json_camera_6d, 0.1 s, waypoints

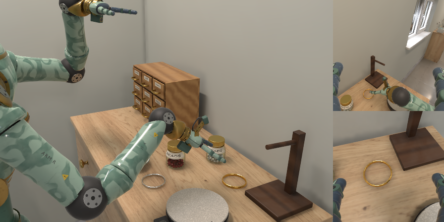R 129 107 831, 81 48 34, 20 31 -93, 83, tips 0 -48 97, 0 48 97. L -110 -249 806, 88 28 -39, -46 28 -84, 83, tips 0 50 96, 0 -49 97. Camera 520, 0 -93 -36
{"right": {"position": [0.129, 0.107, 0.831], "rotation": [0.551, -0.820, -0.158, 0.201, 0.314, -0.928], "gripper": 0.083, "thumb": [0.000, -0.048, 0.097], "index": [0.000, 0.048, 0.097]}, "left": {"position": [-0.110, -0.249, 0.806], "rotation": [0.122, -0.919, -0.375, -0.462, 0.281, -0.841], "gripper": 0.083, "thumb": [0.000, 0.050, 0.096], "index": [0.000, -0.049, 0.097]}}

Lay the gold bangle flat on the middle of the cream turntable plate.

{"right": {"position": [0.138, 0.126, 0.855], "rotation": [0.581, -0.792, -0.187, 0.166, 0.341, -0.925], "gripper": 0.083, "thumb": [0.000, -0.048, 0.097], "index": [0.000, 0.048, 0.097]}, "left": {"position": [-0.109, -0.249, 0.806], "rotation": [0.121, -0.919, -0.375, -0.463, 0.282, -0.840], "gripper": 0.083, "thumb": [0.000, 0.050, 0.096], "index": [0.000, -0.049, 0.097]}}
